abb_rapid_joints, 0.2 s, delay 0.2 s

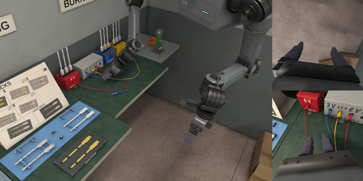R joints 16 57 -84 99 36 -59 -93, 371 -387 879, 57 -38 -73, -55 -84 1, 32. L joints -27 -8 10 129 37 -100 68, 261 298 987, 9 -13 -99, -89 -46 -2, 94. Torso joints 629. Base. Camera 778 721 1719, -38 -67 -63, -88 48 2
T_ROB_R: MoveAbsJ [15.9,57.2,-84.3,99.4,35.7,-59.4,-92.7], vmax, fine, tool0;
T_ROB_R: g_MoveTo 31.8;
T_ROB_L: MoveAbsJ [-26.9,-8.1,9.8,129.3,37.0,-99.7,68.2], vmax, fine, tool0;
T_ROB_L: g_MoveTo 94.0;
Set_torso [629.1];
Set_base [0.0,0.0,0.0];

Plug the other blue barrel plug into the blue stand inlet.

T_ROB_R: MoveAbsJ [16.8,55.5,-95.5,102.4,49.3,-50.4,-110.0], vmax, fine, tool0;
Set_base [0.0,-0.1,0.0];
